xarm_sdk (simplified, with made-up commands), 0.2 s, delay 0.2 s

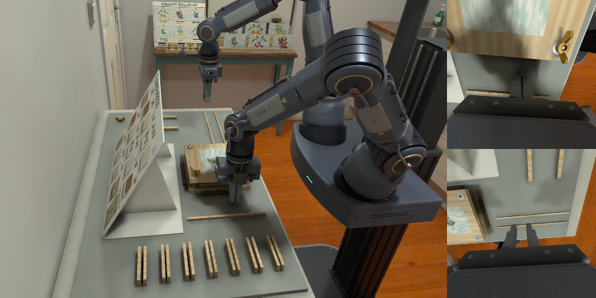R 448 -269 159, 0 0 -100, 0 -100 0, 20. L 419 115 35, 0 0 -100, -100 0 0, 3. Base. Camera 619 835 656, -18 -83 -53, -98 17 7
right.set_servo_cartesian([447.6, -269.1, 158.8, -179.9, 0.1, 0.1])
right.set_gripper_position(155)
left.set_servo_cartesian([418.9, 115.4, 35.3, -179.8, 0.0, -89.9])
left.set_gripper_position(19)
base.move(0.0, 0.0, 0.0)

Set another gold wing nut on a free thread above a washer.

left.set_servo_cartesian([418.9, 113.7, 53.0, -179.7, 0.0, -89.9])
left.set_gripper_position(0)
base.move(0.0, 0.1, 0.0)
